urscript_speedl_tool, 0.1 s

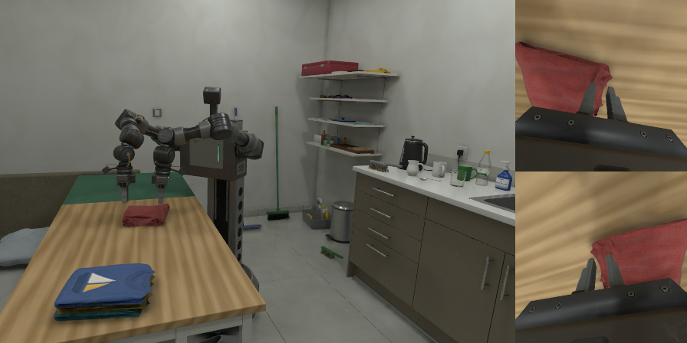R -577 475 1487, 1 100 -8, -17 9 98, 20. L -422 475 1503, -9 100 -1, 17 0 -99, 20. Base. Camera 592, 1 21 98, 100 -4 0

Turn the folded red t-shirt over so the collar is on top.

speedl(in_tool([-0.001, -0.016, 0.022, -0.12, 0.00, 0.00]), a=5) # right
rq_move(208) # right
speedl(in_tool([0.000, 0.013, 0.026, 0.06, 0.00, -0.01]), a=5) # left
rq_move(208) # left
set_base([0.000, 0.000, 0.00])
